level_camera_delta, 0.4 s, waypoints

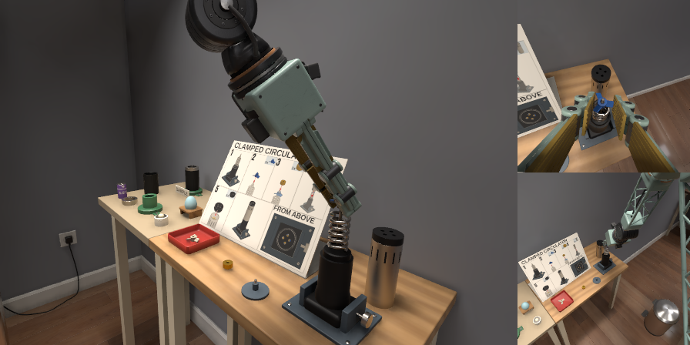R 144 156 485, 59 79 18, 29 0 -96, 34. Camera 395, 1 23 97, 100 -3 0

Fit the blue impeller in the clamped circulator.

R500501500500500500517
